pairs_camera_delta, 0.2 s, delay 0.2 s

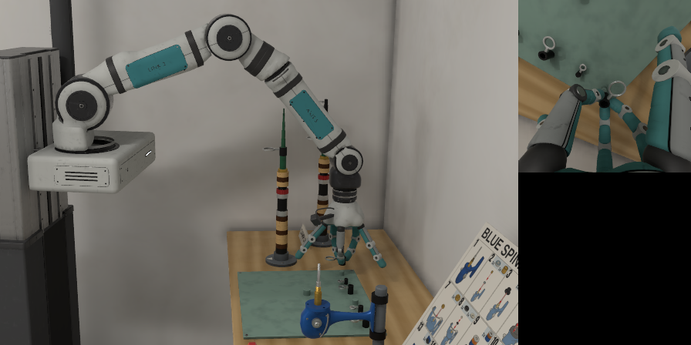R 208 211 1734, -1 97 25, 24 -24 94, 14, tips 0 -14 146, 103 -34 137, 9 12 146, -9 13 146, -101 -33 139. Camera 681, 1 -97 -25

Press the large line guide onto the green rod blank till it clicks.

position x=+1 y=-81 z=-21 rotation rx=+0.0 ry=+0.0 rz=+0.1 grip=-14 thumb thumb_x=+0 thumb_y=+2 thumb_z=-1 index index_x=-2 index_y=+1 index_z=+2 middle middle_x=-1 middle_y=-2 middle_z=-2 ring ring_x=+1 ring_y=-3 ring_z=-1 little little_x=-2 little_y=+0 little_z=-1
